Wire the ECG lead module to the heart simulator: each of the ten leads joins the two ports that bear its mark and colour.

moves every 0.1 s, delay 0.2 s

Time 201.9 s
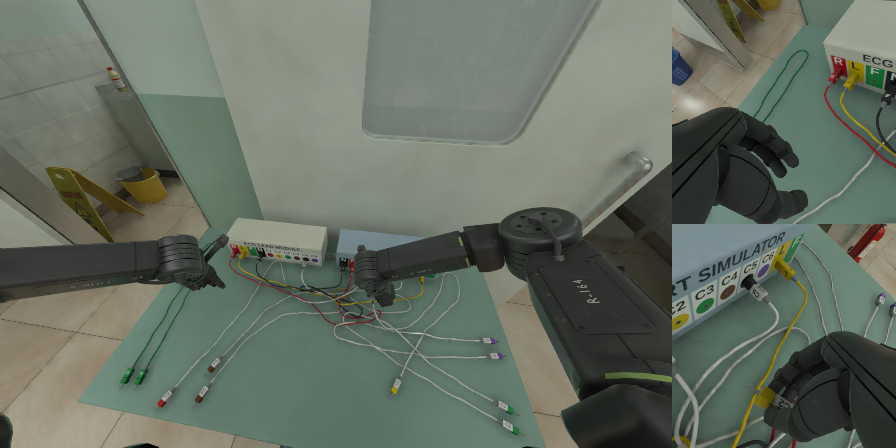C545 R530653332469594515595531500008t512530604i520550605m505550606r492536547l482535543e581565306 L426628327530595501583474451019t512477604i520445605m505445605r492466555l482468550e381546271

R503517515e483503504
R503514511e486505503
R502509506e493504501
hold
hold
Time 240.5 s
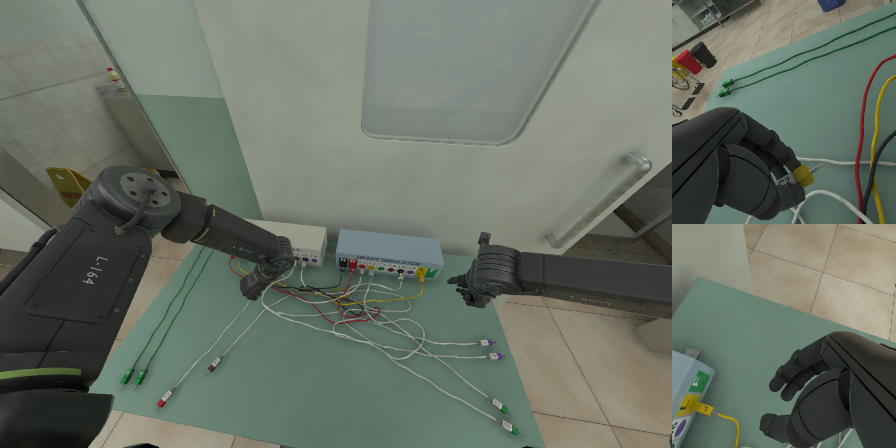C545 R580629325465580549584550477019t513523604i520555606m505555605r492534555l482533550e625550265 L444652337501599517593493535008t512472604i520452606m505451605r492465547l482465543e429550311

Re500501501 L501500517501527496500e478510492
L501503518501525496500e479513492
L501507519501523497500e481518492
Re499498503 L501513519501518498500e488523494
L501517519501512498500e493527495
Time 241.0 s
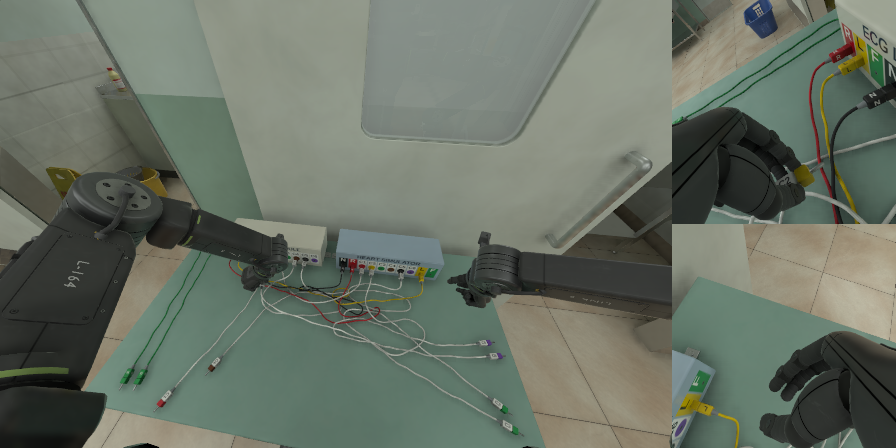C545 R580629325465580549584550477019t513523604i520555606m505555605r492534555l482533550e625550265 L445652343511598516599489500008t512472604i520452606m505451605r492465547l482465543e422552308

L501517516501507499500e499525497
L500515512e500522497
L500510507
hold
hold
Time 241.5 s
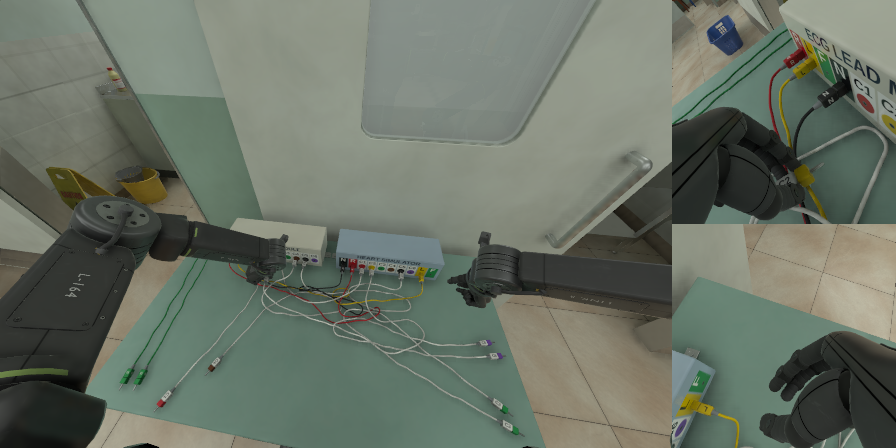C545 R580628325465580549584550477019t513523604i520555606m505555605r492534555l482533550e625549265 L446658351516598514598487483008t512472604i520452606m505451605r492465547l482465543e420562306

hold
hold
L501500504
L502501510501499500500
L504502520501498500500
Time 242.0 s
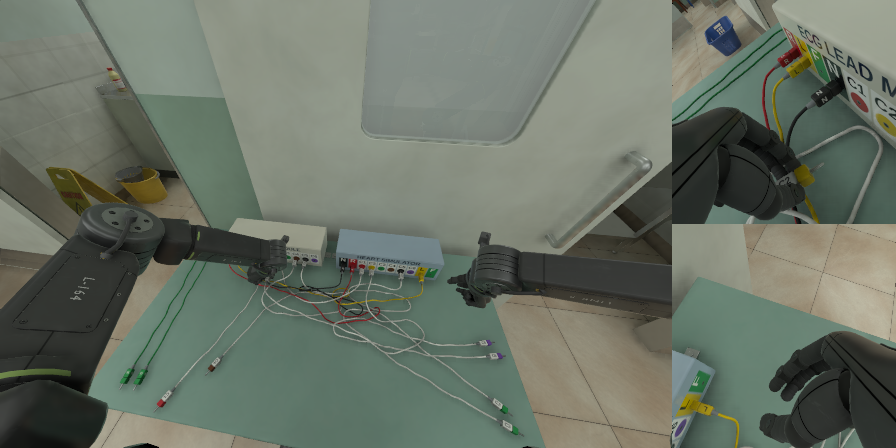C545 R580628325465580549584550477019t513523604i520555606m505555605r492534555l482533550e625549265 L446659351516598514598487483008t512472604i520452606m505451605r492465547l482465543e420563306

L506503529502497499500
L507503532501497499500
L506502530501497499500
L504500524501498500500
L502500518
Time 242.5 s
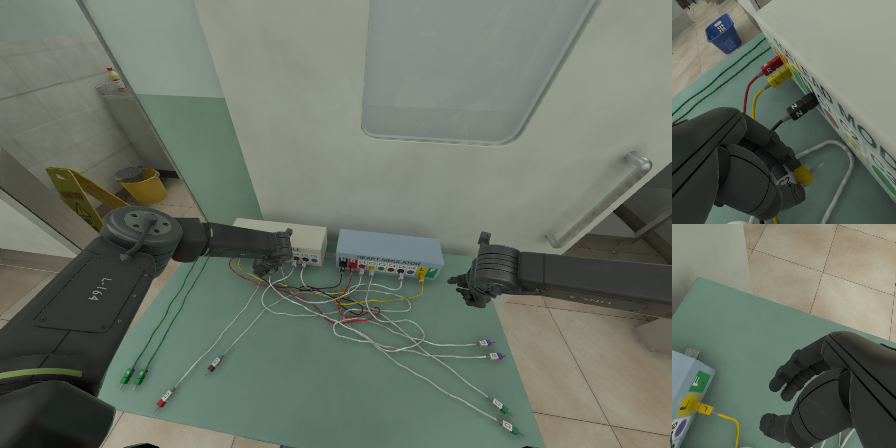C545 R580628325465580549584550477019t513523604i520555606m505555605r492534555l482533550e625549265 L448661360516598515598486486008t512472604i520452606m505451605r492465547l482465543e425566308

L501499512
L501499508
hold
L500500502
hold
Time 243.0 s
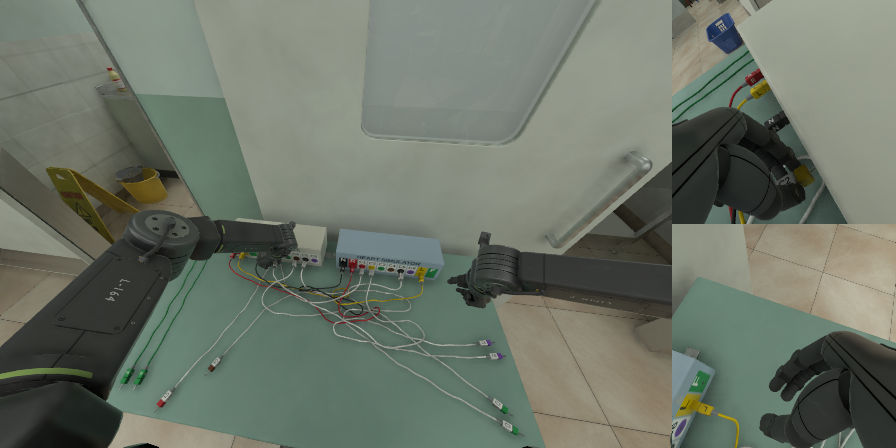C545 R580628325465580549584550477019t513523604i520555606m505555605r492534555l482533550e625549265 L449661367516597516598486487008t512472604i520451606m505451605r492465547l482465543e430568309

hold
hold
L500499500500499500500t502478491i498513494m500510494r499499500
L500499501500497500500t505465481i496520490m499517490l500501501
L501499502499495500500t508457470i494525486m499522486
